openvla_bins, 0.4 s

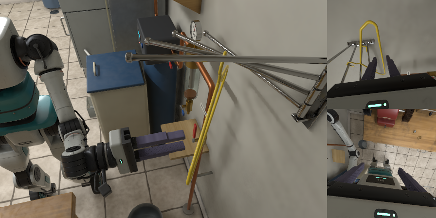R -591 -114 488, 1 68 73, -97 17 -15, 128. L 41 81 591, 98 -18 11, 5 69 72, 35. Camera 1687, 0 -68 -73

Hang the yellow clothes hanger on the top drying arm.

128 128 128 128 128 128 255 180 120 134 129 144 146 71
